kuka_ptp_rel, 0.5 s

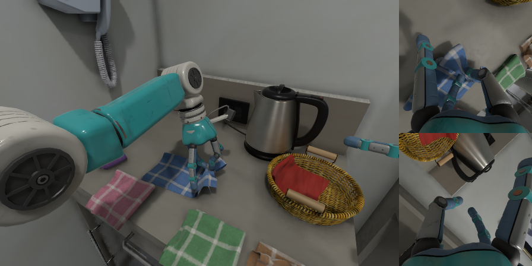R joints 4 34 -29 124 -10 -42 42, 484 -206 349, 93 26 -26, 24 8 97, 18, tips 0 -16 123, 96 0 109, 0 16 123, -96 0 108. L joints 41 -2 0 59 21 -96 94, 516 112 189, -6 -31 -95, -17 -93 32, 0, tips 0 6 123, 81 0 120, 0 -8 123, -76 0 122. Torso joints 521. Base. Head 17 32. Camera 162 27 507, 81 25 -52, 30 -95 0

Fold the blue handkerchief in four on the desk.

R: GRIP(17.4)
L: PTP_REL {A1 0.68, A2 4.08, A3 6.99, A4 -3.19, A5 8.23, A6 -1.54, A7 -6.97}
L: GRIP(0.0)
